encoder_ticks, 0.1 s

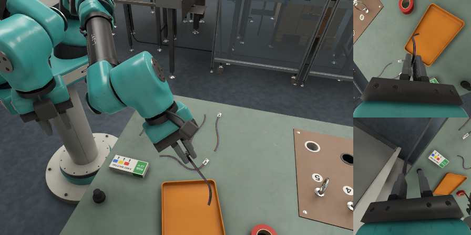R joints -10 32 98 -21 56 45, 629 -229 1011, -1 3 -100, 38 93 3, 29. L joints -27 74 43 -46 53 -159, 882 -84 973, 52 10 -85, -35 -88 -32, 9. Camera 1084 -345 1400, -47 54 -70, 76 65 -1
1935,2413,3161,1804,2686,2562,29,1740,2885,2538,1519,2649,236,9

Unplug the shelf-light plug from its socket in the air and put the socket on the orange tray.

1936,2399,3182,1783,2683,2553,29,1729,2932,2489,1495,2630,181,0
